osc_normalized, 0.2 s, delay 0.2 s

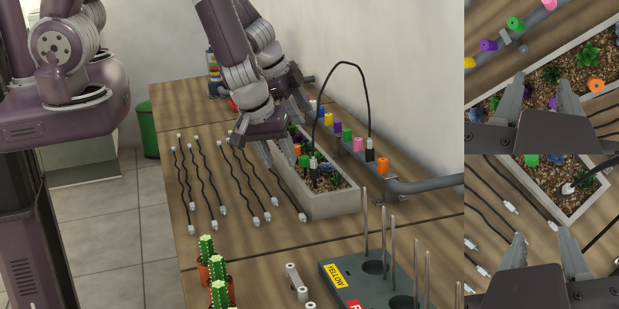R 434 -217 140, 31 21 -93, 81 -57 14, 42. L 550 3 154, 41 3 -91, -63 -72 -30, 42. Base. Camera 196 -1249 589, 13 92 -37, 98 -18 -12

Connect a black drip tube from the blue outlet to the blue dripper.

[-0.085, 0.069, -0.039, -0.169, 0.079, 0.069, 0.11, -0.168, 0.256, -0.014, 0.171, 0.111, -0.076, 0.11, 0.000, 0.000, 0.000]
